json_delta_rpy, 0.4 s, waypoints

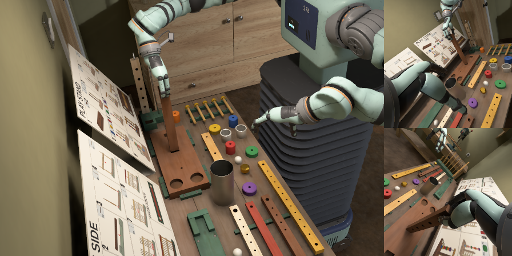R 551 39 274, 0 3 -100, 2 100 3, 13, tips 14 25 104, 18 51 105, 4 51 105. L 327 314 261, 2 -31 -95, -88 45 -16, 81, tips 13 10 103, 18 -89 104, 3 -90 105. Base. Camera 691 941 882, -18 -75 -64, -95 30 -9

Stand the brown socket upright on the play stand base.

{"right": {"position": {"x": -2.2, "y": 0.8, "z": -3.8}, "grip": 0.00, "thumb": {"thumb_x": 1.6, "thumb_y": 15.7, "thumb_z": -5.1}, "index": {"index_x": -1.4, "index_y": -10.0, "index_z": -4.1}, "middle": {"middle_x": 0.0, "middle_y": -5.7, "middle_z": -2.0}}, "left": {"position": {"x": 0.2, "y": 0.0, "z": -0.1}}, "base": {"forward": 0.1, "left": 0.0, "turn_left": 0.0}}
